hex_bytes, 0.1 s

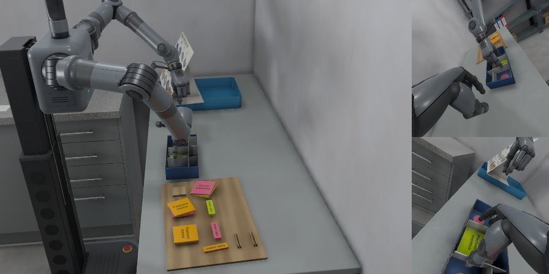R -143 847 1480, -15 99 0, 6 1 100, 59, tips 17 -5 124, 28 97 125, 6 44 74, -13 40 66. L -138 737 1737, 4 100 -7, -46 9 88, 10, tips 17 -28 124, 25 -65 125, 6 -44 75, -13 -40 67. Base. Camera 909, -1 47 88, 100 3 0

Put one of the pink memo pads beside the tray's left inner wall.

7FB7FF7F88008008005DF7FD7E17FF80481A800800800800800800800800800800800800800E57800800800800800800800800800800800800800800800
